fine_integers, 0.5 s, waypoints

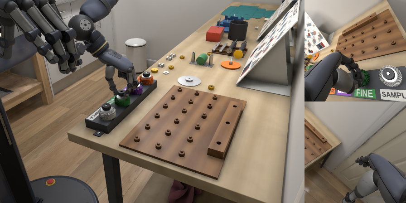R 439 -278 332, 0 0 -100, 100 0 0, 96, tips 15 -12 123, 21 106 124, 4 106 125, -13 107 122, -28 104 102. L 412 83 77, 0 1 -100, -97 -23 0, 18, tips 16 -28 124, 24 -60 126, 6 -62 125, -10 -43 56, -22 -42 51. Base. Camera 703 -587 472, -24 83 -51, 96 27 -1
43907,-27788,33158,-22209,-22208,-9,9600,1494,-1205,12306,2111,10565,12424,395,10633,12532,-1255,10669,12163,-2815,10436,10223,41204,8269,7722,-24586,19492,59,1752,1603,-2828,12434,2435,-5979,12558,621,-6181,12504,-1036,-4301,5609,-2199,-4192,5094,0,0,0

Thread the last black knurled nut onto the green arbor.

43966,-27760,33131,-22218,-22214,-9,9600,1492,-1200,12307,2112,10562,12425,393,10631,12533,-1256,10666,12164,-2815,10434,10224,41008,8286,7680,-11637,29198,88,237,1745,-4149,12110,2268,-5090,12296,602,-5613,12299,-1072,-4258,5580,-2133,-4116,5131,0,-1,1
